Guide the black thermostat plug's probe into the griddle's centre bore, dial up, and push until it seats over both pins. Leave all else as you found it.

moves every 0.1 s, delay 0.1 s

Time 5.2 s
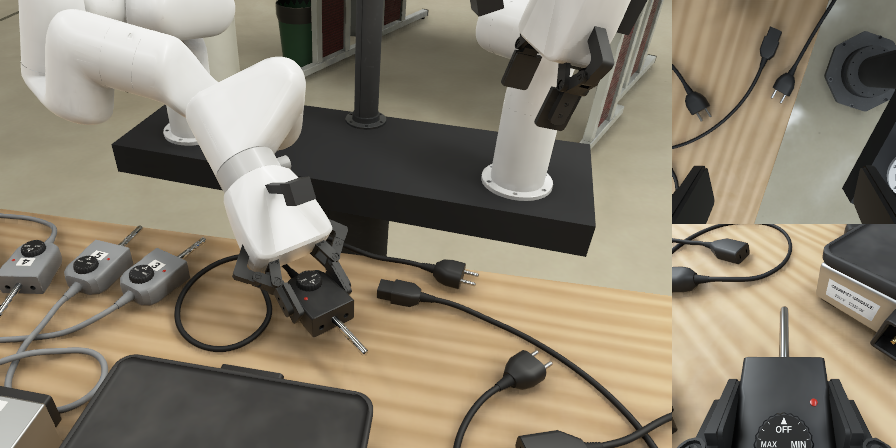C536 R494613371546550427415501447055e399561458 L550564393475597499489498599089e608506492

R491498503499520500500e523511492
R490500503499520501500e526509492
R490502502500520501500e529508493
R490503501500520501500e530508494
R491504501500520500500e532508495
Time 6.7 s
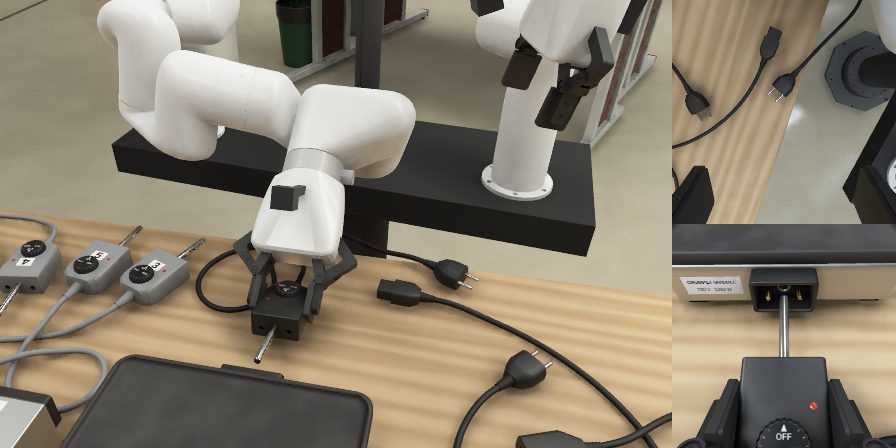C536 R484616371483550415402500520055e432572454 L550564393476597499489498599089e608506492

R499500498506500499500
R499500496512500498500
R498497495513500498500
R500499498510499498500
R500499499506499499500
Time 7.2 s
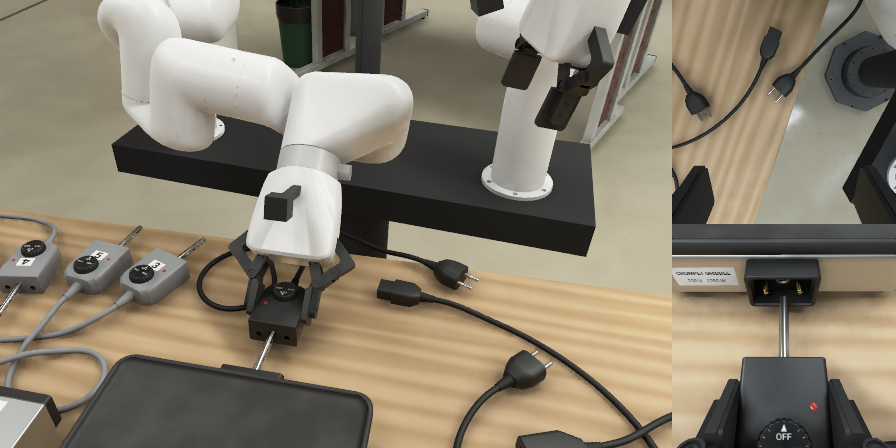C536 R483616369484563424402499520055e433569454 L550564393475597499489498599089e608506492

hold
hold
hold
hold
R499499497500501499500
R498499493
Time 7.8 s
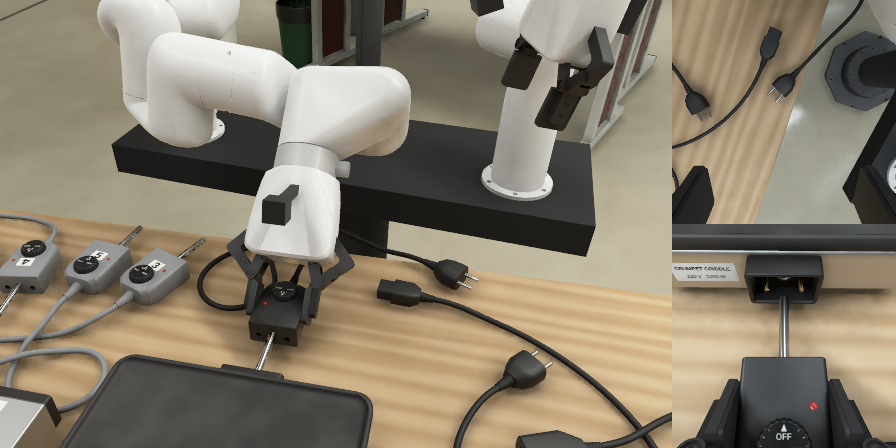C536 R483616369485565425402500520055e434568454 L550564393475597499489498599089e608506492

R498499490501500499500
R499499491e504503500
R498499491500500500500
R498500492
R498500491
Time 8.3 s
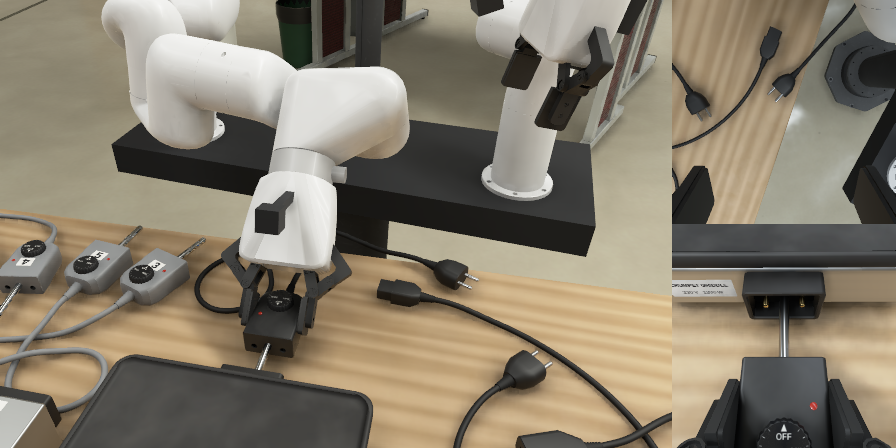C536 R482615364485565426402500520055e435569454 L550564393476597499489498599089e608506492

R498500490
R497500487
R496500485
R496499485
R496499487
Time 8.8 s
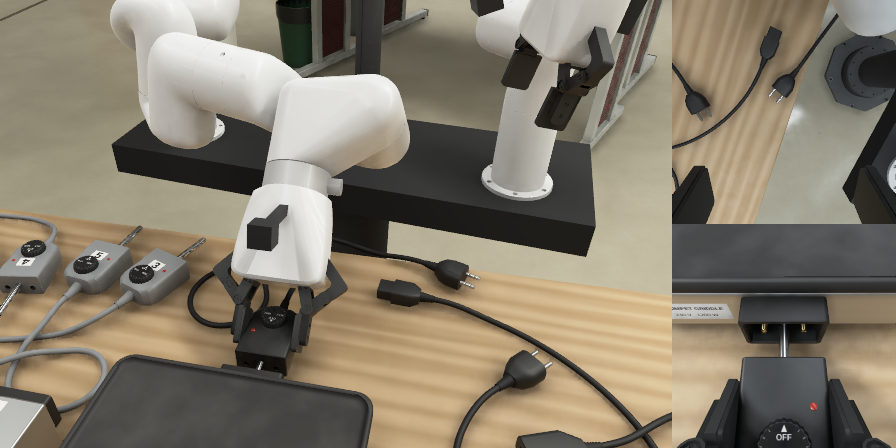C536 R481616358485565425402500519055e439569455 L550564393476597499489498599089e608506492

R495499489499501500500
R493499489498501500500
R492498490
R492498488498501501500
R491498487
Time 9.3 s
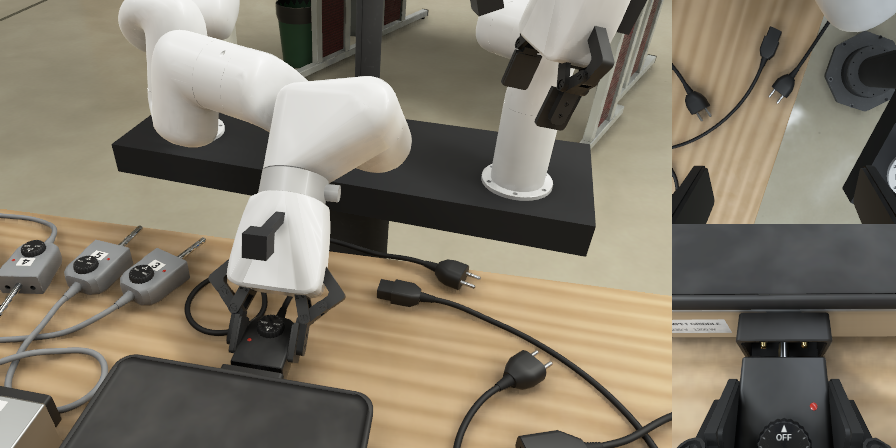C536 R481615355485565426402500520055e442569456 L550564393475597499489498599089e608506492

R491499485
R490499484
R491499485
R491499486
R491499486
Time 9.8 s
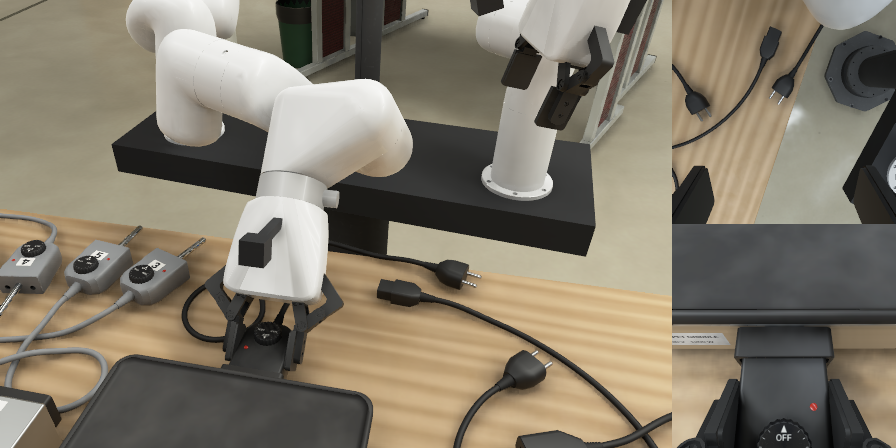C536 R480615352485565425402500520055e446569457 L550564393475597499489498599089e608506492

hold
hold
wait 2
R496499496499501500511
R499500499500500500500
R499500500
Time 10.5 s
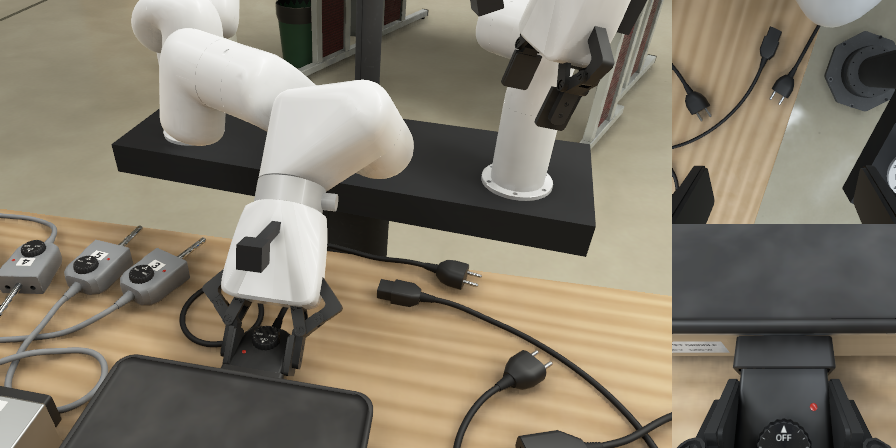C536 R480615351485565426402500520055e447569457 L550564393475597499489498599089e608506492

R500500502
R502501512500501500500
R505501525
R507502531e474502493
R506503531e478504495
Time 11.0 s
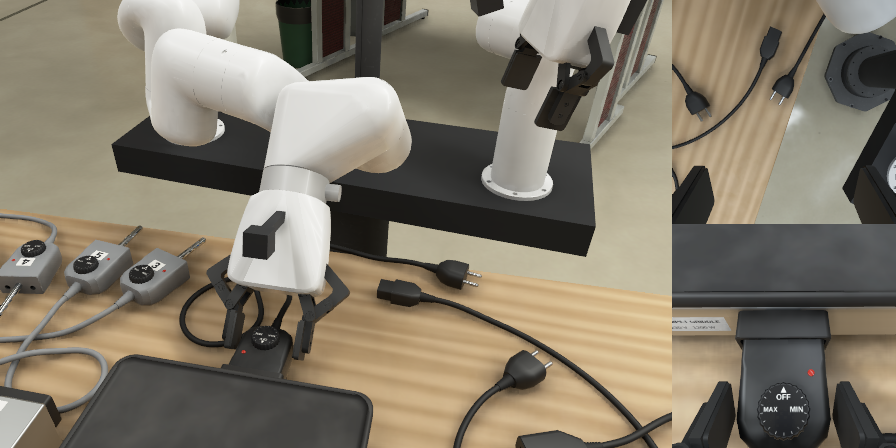C536 R481616359485565426402500520066e439568455 L550564393475597499489498599089e608506492

R505505526501500500500
R505504520
R502503512
hold
hold
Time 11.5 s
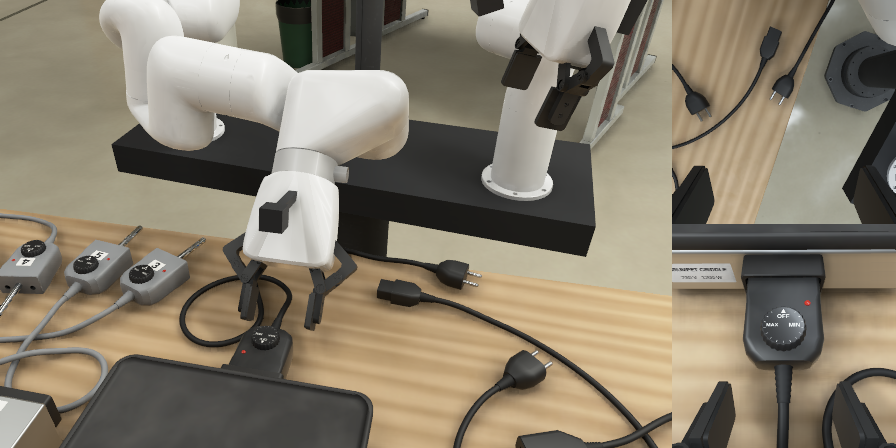C536 R483617368485565426402500520066e434569454 L550564393475597499489498599089e608506492

hold
R501500500
hold
R501500500500500500460
R500500500500500500460
R500500500500500500460
R500500500500500500463
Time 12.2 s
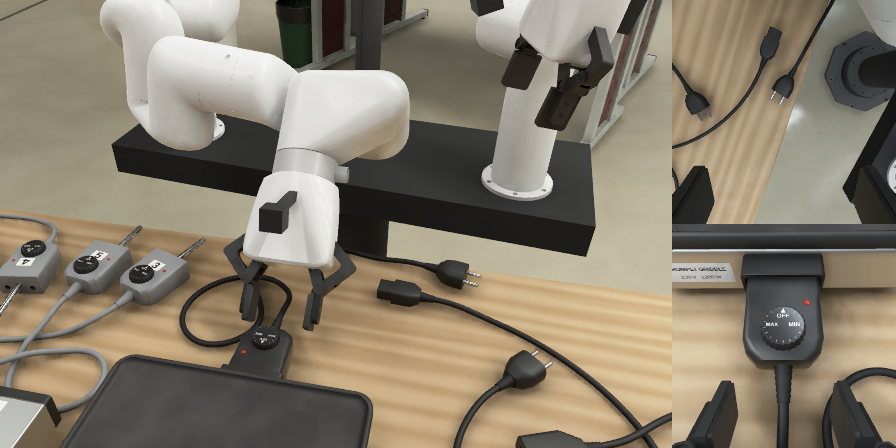C536 R483617368485566426402500520057e434569454 L550564393475597499489498599089e608506492

hold
hold
R499500498
R498500495
R497500493
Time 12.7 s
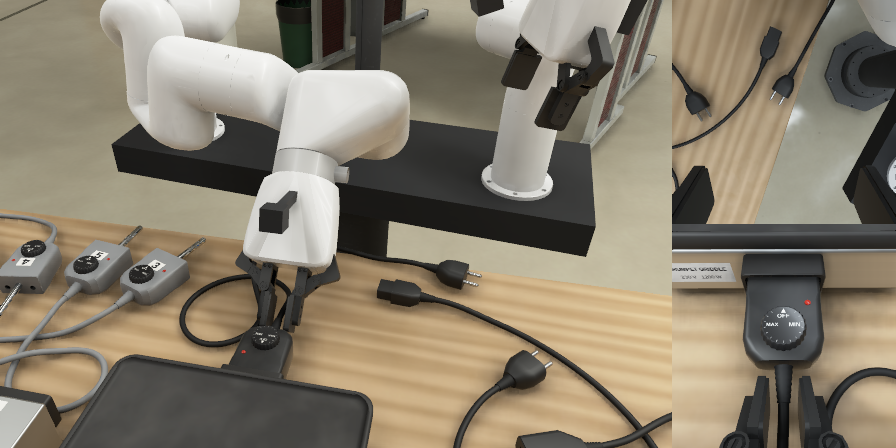C536 R483617367485566426402500520020e435569454 L550564393475597499489498599089e608506492

R497500494499500500500
R496499494499501500500
R494499492499501500500
R493499489
R492499487498501500500
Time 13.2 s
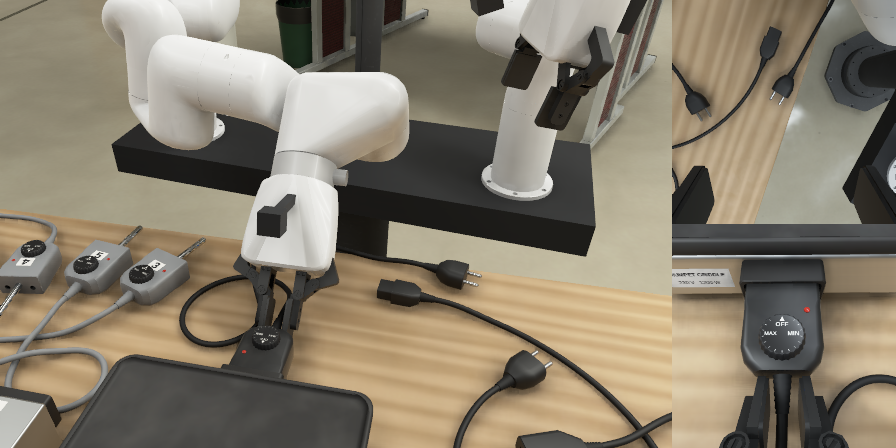C536 R483617366485566426402500520020e435569454 L550564393475597499489498599089e608506492

R491499485
R491499485
R490499484
R489499484
R489499486
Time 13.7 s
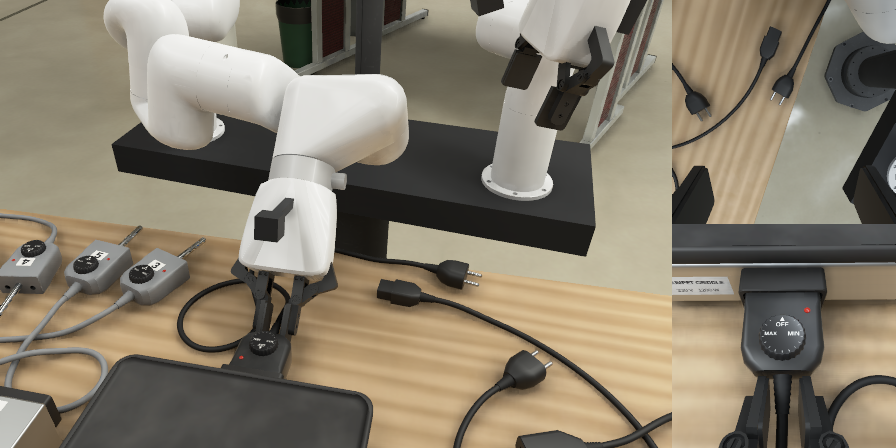C536 R482617364485565426402500520020e436569454 L550564393475597499489498599089e608506492

R489499486498502500497
R490499486498502500508
hold
R490499486498501501490
R489499486498501501509
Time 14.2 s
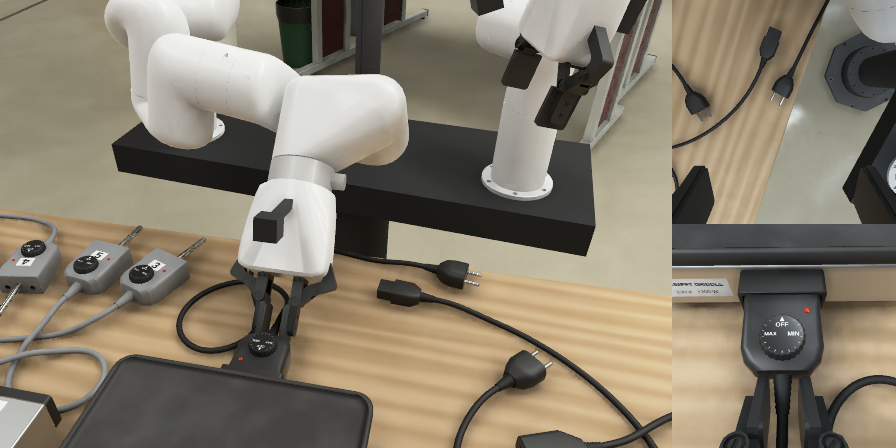C536 R482617364485565426402500520020e436569454 L550564393475597499489498599089e608506492

R489499486498502500490
R489499486498502500505
hold
hold
hold
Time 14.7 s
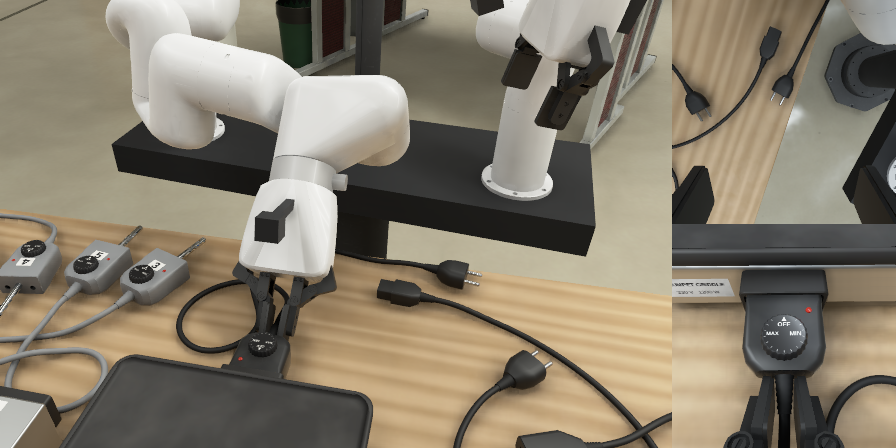C536 R482617364485565426402500520018e437569455 L550564393475597499489498599089e608506492

hold
R500500499500500500500
hold
R500501499500500500497
R499501499500500500490
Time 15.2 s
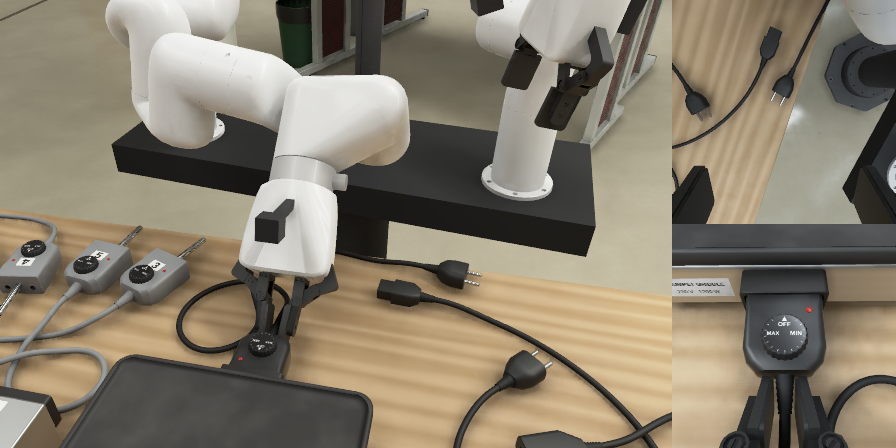C536 R482617364485565426402500520018e437568455 L550564393475597499489498599089e608506492

R499501499500500500490
R500500498500500500540
R500500498500500500540
R500500498499500500540
R498500499500500500534
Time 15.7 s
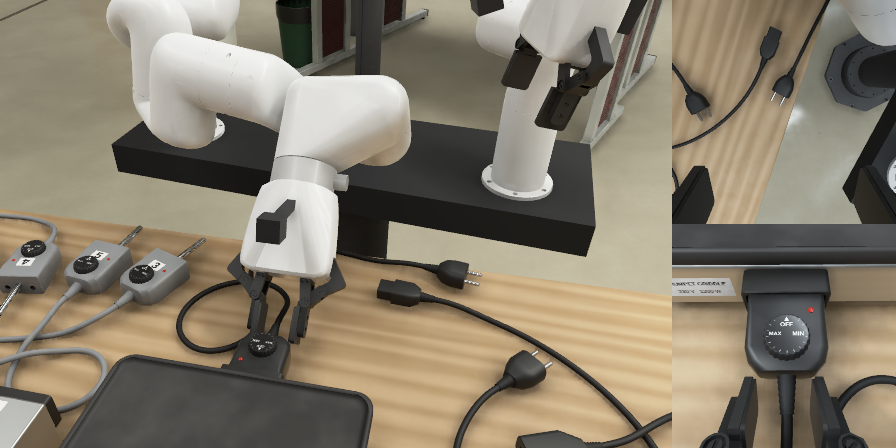C536 R482617363484565426402500521053e437568455 L550564393475597499489498599089e608506492

hold
hold
R500500501
R502496506499500500500
R503489514497500500500
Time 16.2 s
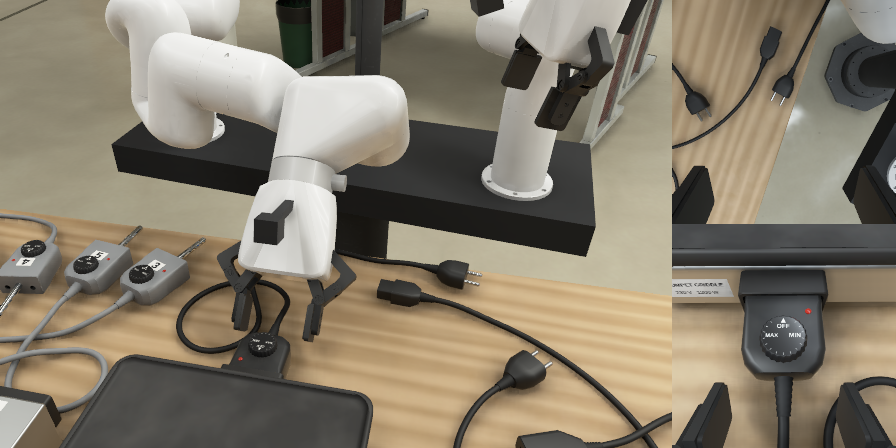C536 R482617364485565426402500520070e436568454 L550564393475597499489498599089e608506492

R505480522496500501500
R506474527496500501500e490477501
R507470529496499501500e494467504
R506469528496500501500e497463507
R503473524497500502500e500467508
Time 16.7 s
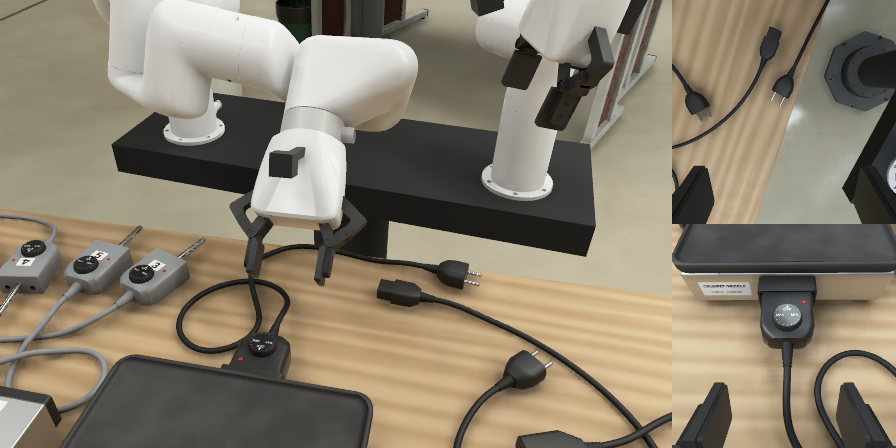C536 R485605376485560421402501519070e432560455 L550564393475597499489498599089e608506492

R504477520498500501500e502472509
R501487511e502483506
R501494504
hold
hold
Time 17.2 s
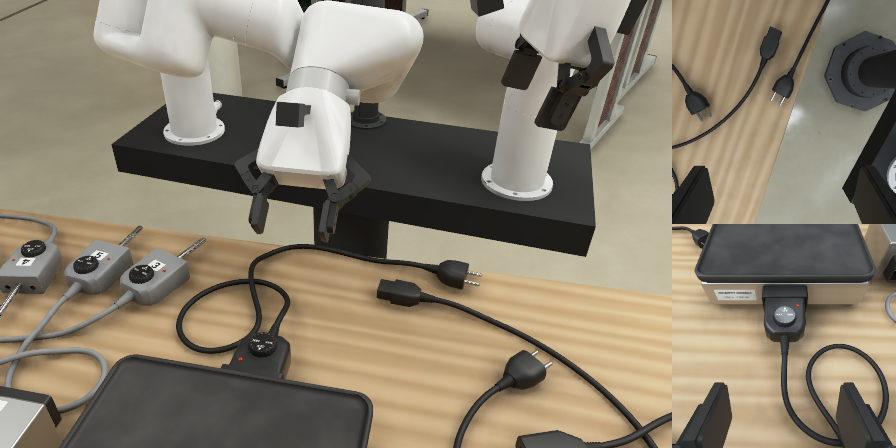C536 R486597383484557420402500519070e432548458 L550564393475597499489498599089e608506492

hold
hold
hold
hold
hold
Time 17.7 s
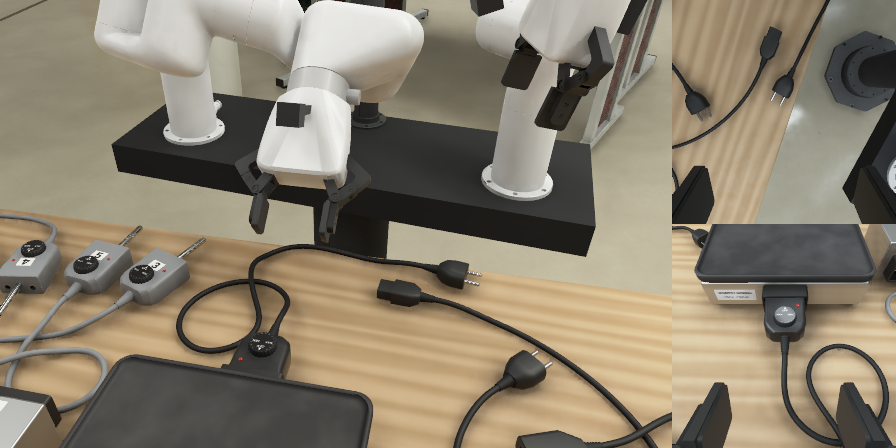C536 R486597383484557420402500520070e432548458 L550564393475597499489498599089e608506492

hold
hold
hold
hold
hold
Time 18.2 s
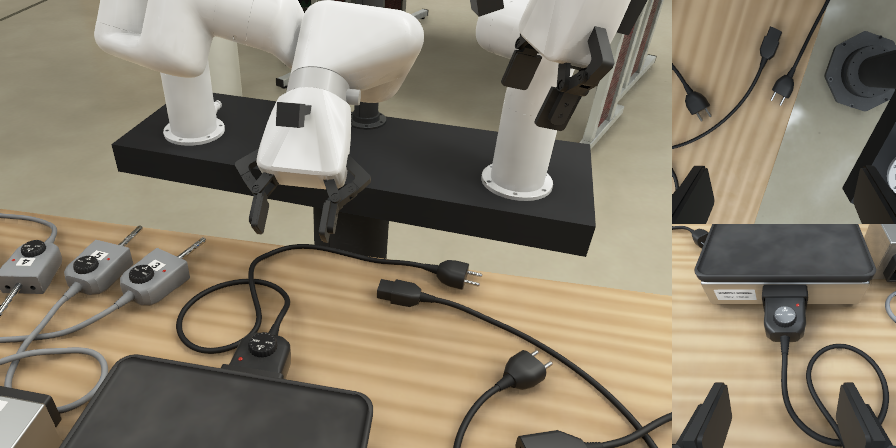C536 R486597383484557420402500520070e432548458 L550564393475597499489498599089e608506492

done
